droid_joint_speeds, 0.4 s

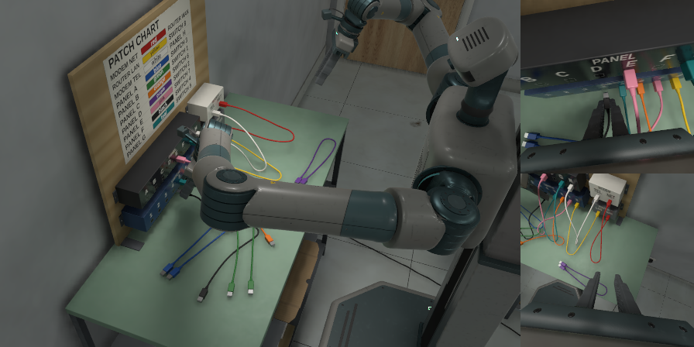R joints 100 74 -71 135 -83 93 -133, 471 -347 259, 36 10 -93, 25 -97 -1, 34. L joints 100 25 -111 94 -106 65 -104, 733 102 70, 40 -1 -91, -1 -100 1, 14. Torso joints 631. Base. Camera 211 977 1054, 24 -70 -67, -94 -34 2

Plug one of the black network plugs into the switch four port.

[0.00, 0.00, 0.00, 0.00, 0.00, 0.00, 0.00, 0.74, 0.00, 0.00, 0.00, -0.03, 0.01, -0.01, -0.04, 1.00, 0.000, 0.000, 0.000, 0.000]
